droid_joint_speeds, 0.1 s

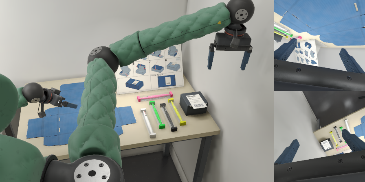R joints 90 -8 64 104 -97 -116 -98, 602 -651 1346, 0 0 -100, 0 100 0, 110. L joints 54 38 -65 114 41 -59 36, 792 15 1006, 57 -47 -67, 59 80 -6, 110. Torso joints 773. Base. Camera -293 -334 1880, 81 0 -59, 2 -100 2

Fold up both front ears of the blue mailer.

[-0.01, 0.00, 0.01, 0.01, 0.01, 0.01, 0.00, 0.00, -0.09, -0.03, 0.17, 0.05, 0.33, -0.73, 0.69, 0.00, 0.008, 0.000, 0.000, 0.00]
